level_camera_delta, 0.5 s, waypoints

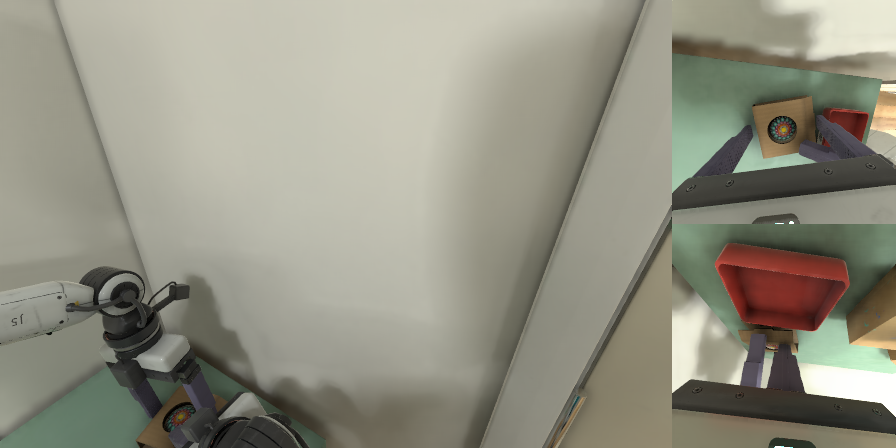R -240 518 284, -64 63 43, -56 0 -83, 0. L -260 536 329, 17 98 -5, 94 -18 -29, 118. Base. Camera 571, 0 46 89, 100 0 0

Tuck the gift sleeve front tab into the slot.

R500500500500500500500 L505512499505500516500
